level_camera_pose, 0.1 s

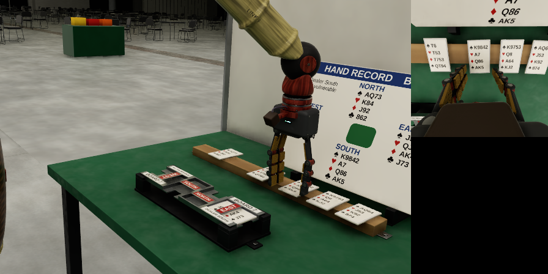R 211 375 908, 3 100 3, 67 1 -74, 67. Base. Camera 1290, 1 29 96, 100 -4 0
R553594477503600503567501426067 B500500500

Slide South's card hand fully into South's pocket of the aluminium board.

R553596477503600503567500425067
